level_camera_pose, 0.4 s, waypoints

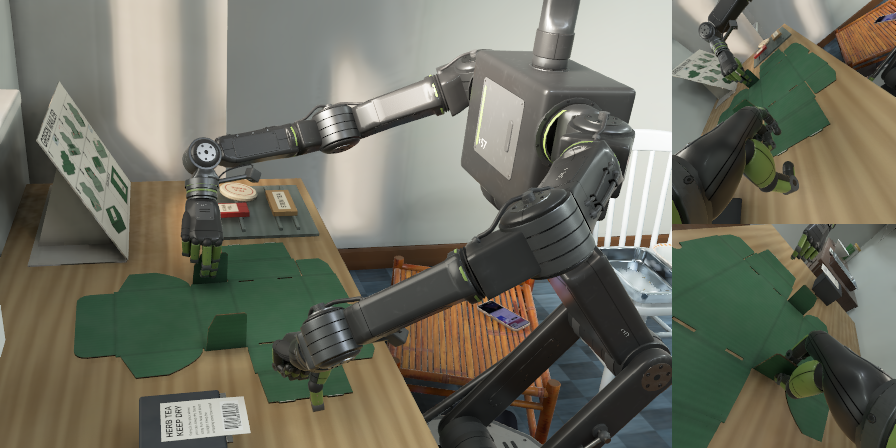R -198 705 1257, -6 100 -2, 25 0 -97, 0, tips 15 39 123, 24 50 126, 6 51 124, -9 40 58, -21 40 53. L 9 705 908, -3 99 11, 30 12 -95, 29, tips 16 -16 107, 16 -77 108, 6 -44 74, -10 -40 66, -22 -39 60. Base. Camera 739, 3 42 91, 100 -7 0
R450676564494600498525500403000t500500500i500500500m500500500r500500500l500500500 L502676477497599511530512405029t500500500i500500500m500500500r500500500l500500500 B500500500

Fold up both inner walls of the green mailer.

R452676559493600498525500403000t506538478i493476487m498483489 L502676477497599512530512405029m500500499r500500499l501500499
